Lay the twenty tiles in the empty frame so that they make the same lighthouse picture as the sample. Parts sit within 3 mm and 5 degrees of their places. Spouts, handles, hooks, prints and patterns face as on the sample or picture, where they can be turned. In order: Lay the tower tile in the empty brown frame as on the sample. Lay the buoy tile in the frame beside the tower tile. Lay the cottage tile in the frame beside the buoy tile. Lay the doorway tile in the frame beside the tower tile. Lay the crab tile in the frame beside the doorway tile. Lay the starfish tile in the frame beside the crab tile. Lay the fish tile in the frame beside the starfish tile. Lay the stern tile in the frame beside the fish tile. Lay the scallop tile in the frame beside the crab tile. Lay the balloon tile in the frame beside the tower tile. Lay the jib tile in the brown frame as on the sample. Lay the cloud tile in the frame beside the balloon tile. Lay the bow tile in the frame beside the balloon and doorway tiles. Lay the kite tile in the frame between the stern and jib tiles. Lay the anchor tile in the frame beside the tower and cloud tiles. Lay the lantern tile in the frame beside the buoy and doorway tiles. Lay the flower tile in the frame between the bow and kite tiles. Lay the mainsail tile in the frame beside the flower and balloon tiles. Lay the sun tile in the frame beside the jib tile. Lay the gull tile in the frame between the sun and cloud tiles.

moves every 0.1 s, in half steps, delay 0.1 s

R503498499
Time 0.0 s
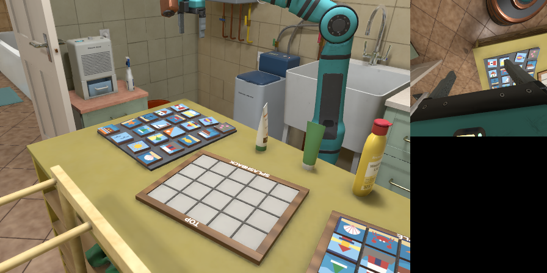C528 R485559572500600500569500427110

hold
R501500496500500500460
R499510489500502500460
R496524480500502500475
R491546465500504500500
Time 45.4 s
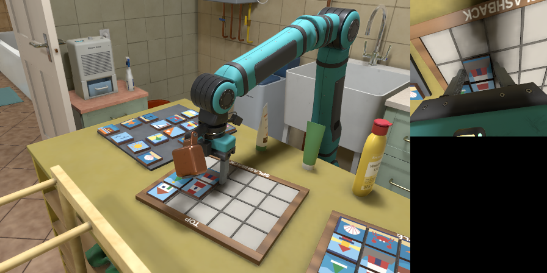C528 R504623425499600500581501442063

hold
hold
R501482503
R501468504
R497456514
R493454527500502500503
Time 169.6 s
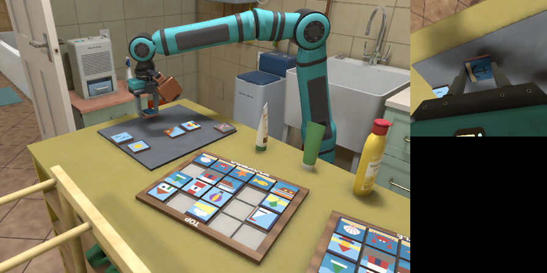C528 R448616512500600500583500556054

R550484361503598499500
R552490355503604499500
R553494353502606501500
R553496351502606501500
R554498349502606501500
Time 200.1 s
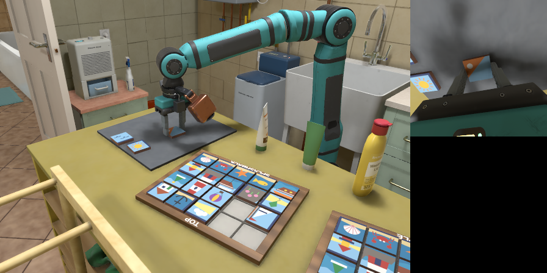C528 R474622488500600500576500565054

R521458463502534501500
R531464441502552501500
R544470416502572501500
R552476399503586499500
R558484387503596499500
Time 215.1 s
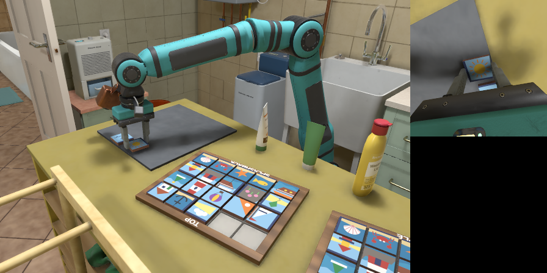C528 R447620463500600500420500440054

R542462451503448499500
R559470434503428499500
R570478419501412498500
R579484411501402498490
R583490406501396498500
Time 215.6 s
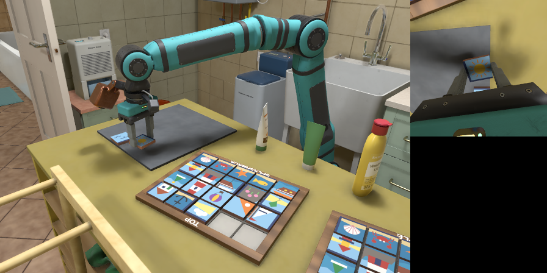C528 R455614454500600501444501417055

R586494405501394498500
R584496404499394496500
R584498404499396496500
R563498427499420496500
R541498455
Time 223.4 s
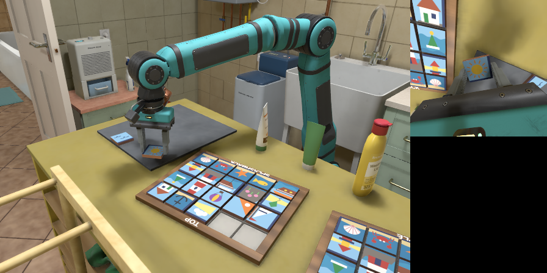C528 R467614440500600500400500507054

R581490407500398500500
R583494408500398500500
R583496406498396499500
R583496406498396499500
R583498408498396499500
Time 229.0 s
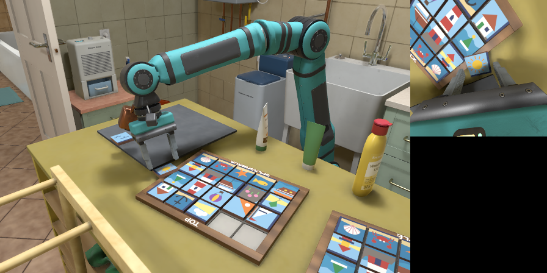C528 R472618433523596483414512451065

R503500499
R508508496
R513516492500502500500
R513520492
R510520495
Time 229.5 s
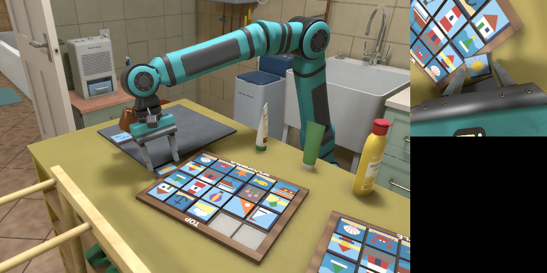C528 R472620432523596483413512451065

R505516498
hold
R502506501
hold
R502500501500500500481
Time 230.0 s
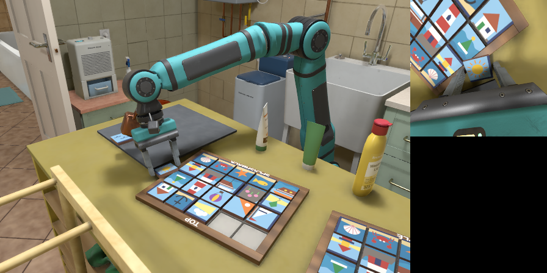C528 R473622432523596483413512452065

hold
hold
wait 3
R502482501500502500500
R503466499
R508456494499498502500
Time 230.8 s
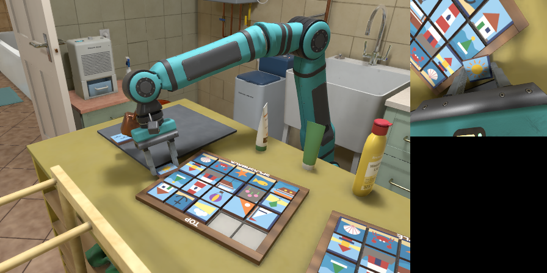C528 R473622432523596483413512452054

R515452486499488504500
R530458468495470509500
R547466449494450513500
R565472427492430518500
R579478413490416524500
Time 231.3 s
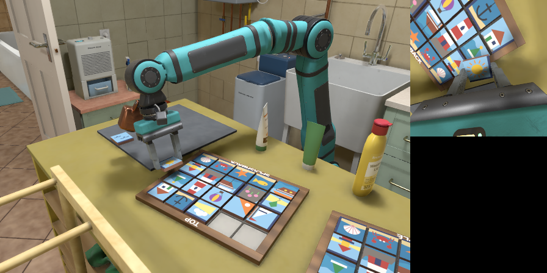C528 R477615427522596484421508439054

R586484403489408526500
R591490400489402526500
R593494397492400525500
R593498397492398523500
R593500397495398521500
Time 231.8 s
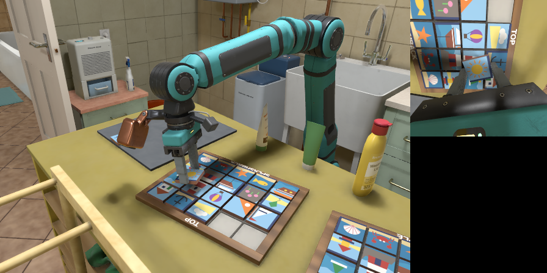C528 R493613409514598490470494405054

R593504397495398520500
R592510398498398518500
R590516398500398517500
R590520400501400515500
R586522403504402514500
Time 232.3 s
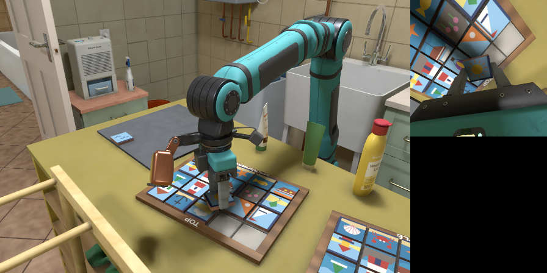C528 R510615389506600495537493407054

R578520415502414511500
R565518429503428510500
R545516450502448507500
R528512469501468504500
hold
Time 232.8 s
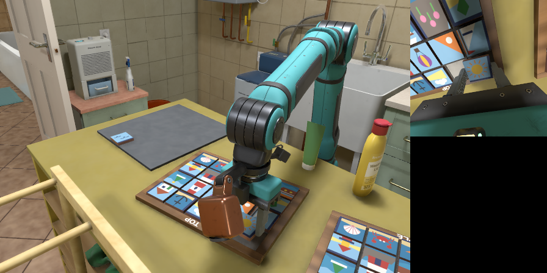C528 R523619374500600500579500438054

R506500496500494500500
R502498501
hold
hold
hold
hold
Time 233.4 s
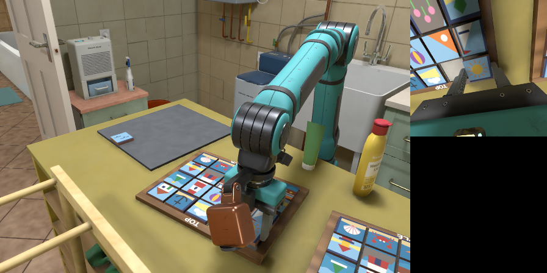C528 R524620373500600500580500441054

hold
R501496504
R498496506
hold
R499496504
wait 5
R502504501499498502500
R504510501
R504514501
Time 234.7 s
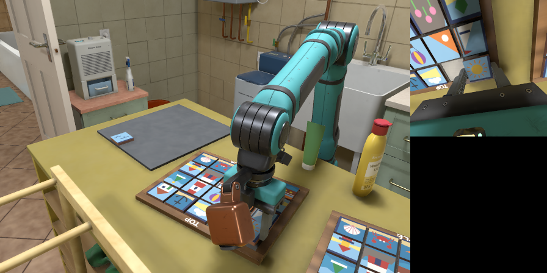C528 R523620373500600500580500441054

R504514501
R501510503
R499508502
hold
hold
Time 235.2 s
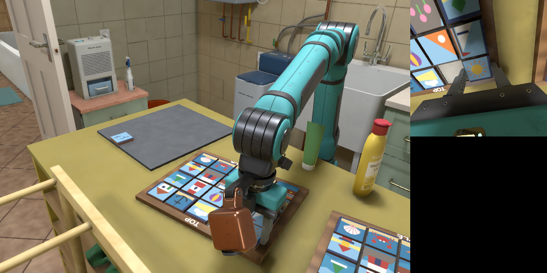C528 R524623373499600500581501441054

R501498503
hold
hold
R501498503500500500510
R501498503500500500509
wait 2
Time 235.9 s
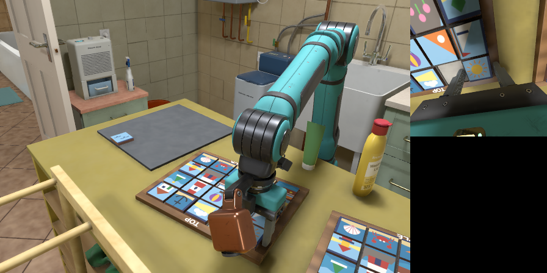C528 R524623373499600500581501441063

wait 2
R499482502
R499466504
R492456512
R481454523498502499503
R460458548
R437464573500504500500
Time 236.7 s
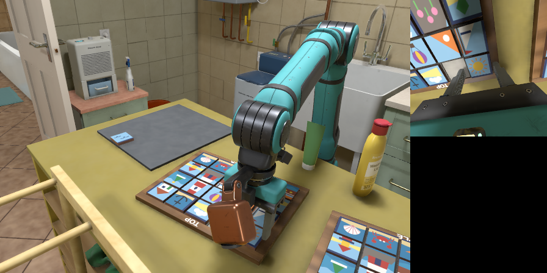C528 R523617374499600499581500441066

R411472605500506500500
R391478625500508500500
R380484640500510500500
R373488647500510500500
R373494649502510501500
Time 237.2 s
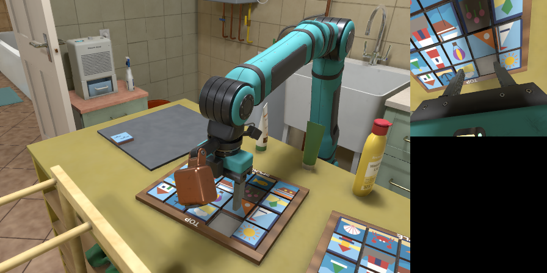C528 R507613392500600499578500438066

R371498648502510501500
R372498650502510501500
R372498650502510501500
R372496650502510501500
R370498650502510501500
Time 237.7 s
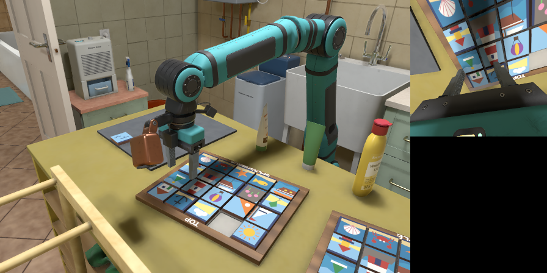C528 R481613422500600499574499432066

R371500648502510501500
R371504648502510501500
R371508648501510503500
R373512649501510503500
R373514647501510503500
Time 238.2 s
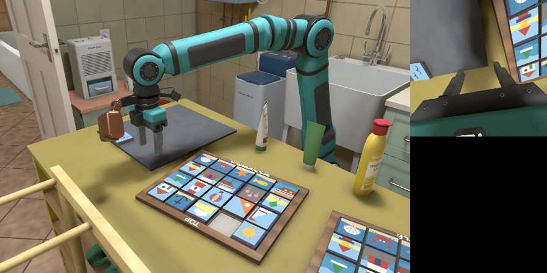C528 R457613449500600500569499428066

R379518642502508501500
R391518625502508501500
R411518605502506501500
R437514573
R461510546
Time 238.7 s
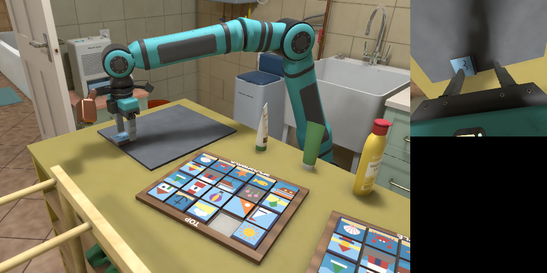C528 R437617472500600500565500424066

R481504523
R494500511500502500500
hold
hold
hold
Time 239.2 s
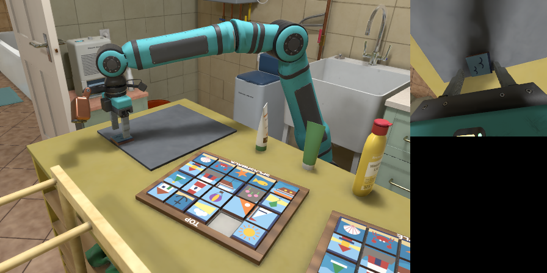C528 R432618478500600500564500424066

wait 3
R505498498
hold
hold
R503496497
hold
R503496499
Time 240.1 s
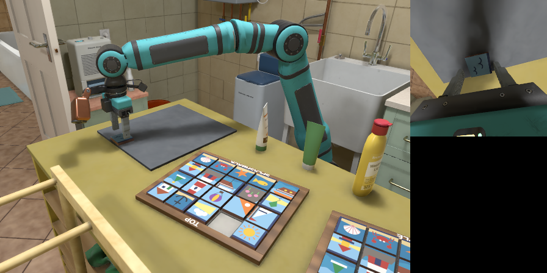C528 R432618477500600500564500423066

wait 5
R504508499
R504516499501498503500
R504522499
R503522499
R502516501
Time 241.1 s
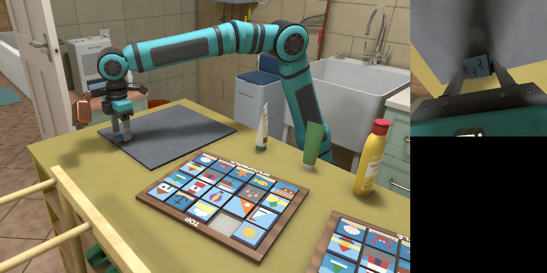C528 R432621477500600500565501424066

R502510501
R502504501
hold
R503498499500500500480
hold
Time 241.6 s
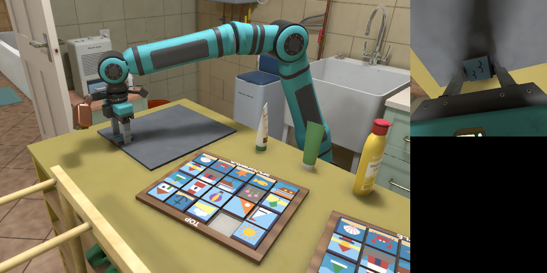C528 R432623477499600500565501424066

hold
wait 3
R504482501500500500490
R504466499500502500500
R511454493500504500500
R520452479500508500500
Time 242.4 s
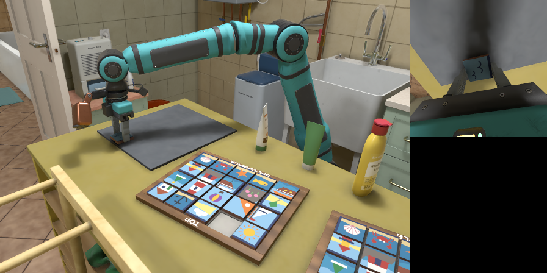C528 R432621477500600500565501424054

R542456453500518500500
R563462427502528501500
R589470395503540499500
R607478374503550499500
R618484359503554499500
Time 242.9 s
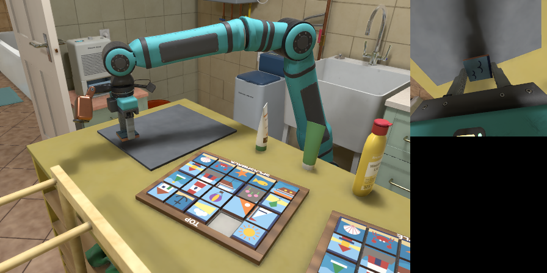C528 R442614466500600501552501415054

R624490355503558499500
R627494351503558499500
R627496351503558499500
R627496351503558499500
R626496351503560499500
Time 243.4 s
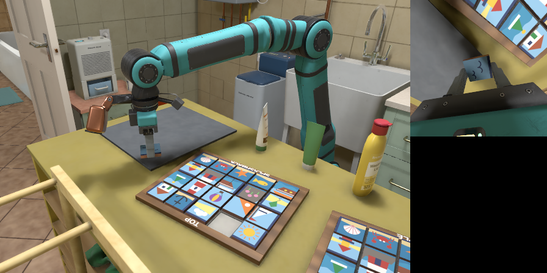C528 R466613436501600503514503401054

R628498350503560499500
R628502350503560499500
R627508351504558501500
R626514351504558501500
R625518353504558501500
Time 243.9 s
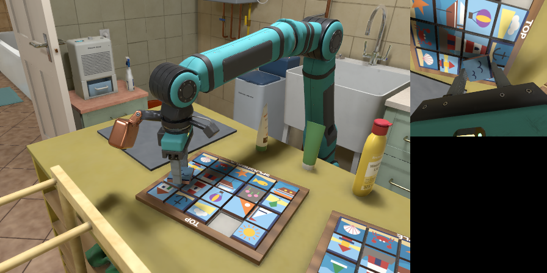C528 R487613410503600505479505402054

R621520358504556499500
R607520374503550499500
R589518395503542499500
R563514429500530500500
R538512456500518500500
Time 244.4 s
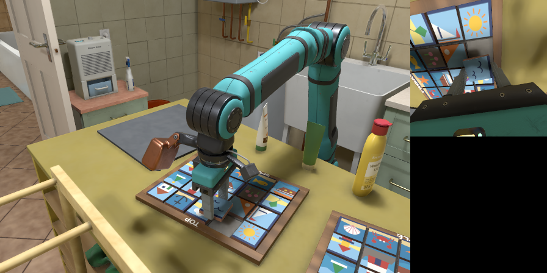C528 R509618384504600507447508416054

R520506479500510500500
hold
hold
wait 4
R496498505
hold
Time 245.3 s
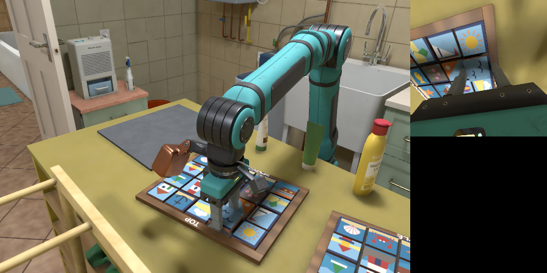C528 R511619381504600507443508418054

hold
hold
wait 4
R501502503
R503508503
R503512503
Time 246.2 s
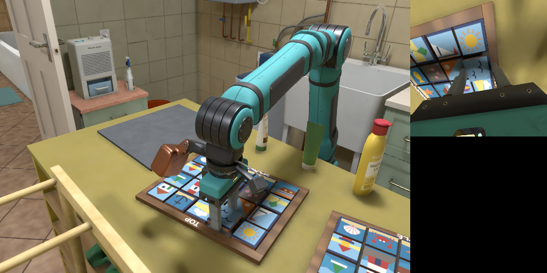C528 R511619382504600507443508418054

R501512503
R500510500
R500506500
hold
hold
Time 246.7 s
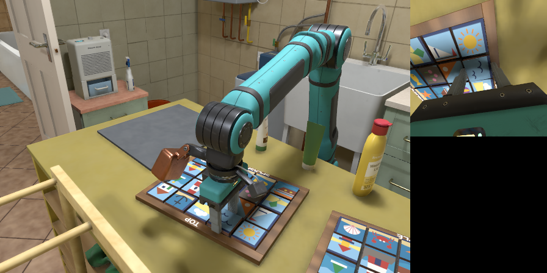C528 R511622382504600507443508418054

hold
R499498502500500500510
R499498502500500500509
hold
hold
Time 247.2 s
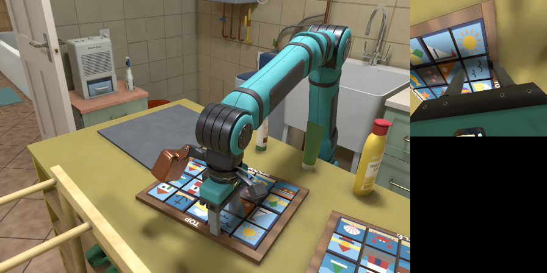C528 R511622382504600507443508418063

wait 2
R501398503
R501306504
R503252516497500501500
R505272534497500501540
R508342562495500502540
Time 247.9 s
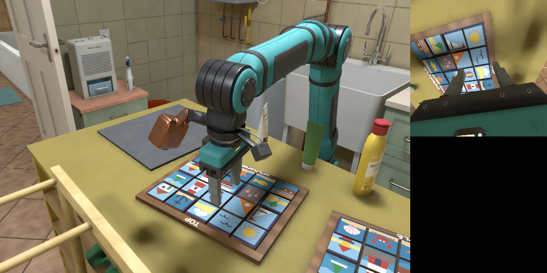C528 R511598382504600506443507418063

R510404588492500504540
R512452606492500506500
R512478608492500506500
R508492587494500504500
R505498559
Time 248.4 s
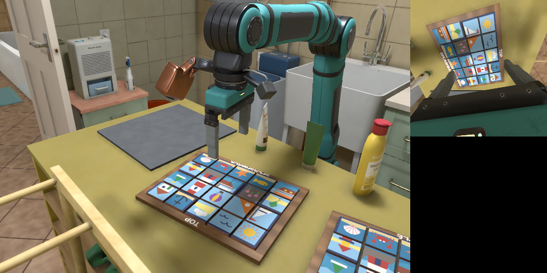C528 R513582398501600502443502418110

R503500533497500501500
hold
hold
hold
hold
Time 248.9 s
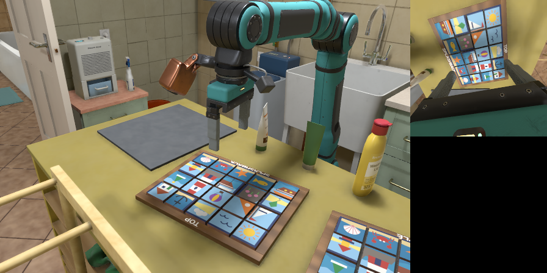C528 R513582404500600500443500418110

hold
hold
R502496501
R504496501
hold
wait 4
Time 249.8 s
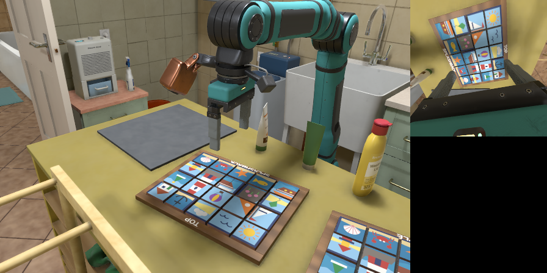C528 R514582403500600500443500418110

hold
hold
hold
hold
hold
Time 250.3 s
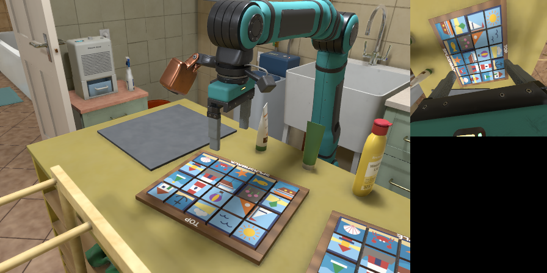C528 R514582403500600500443500418110

done
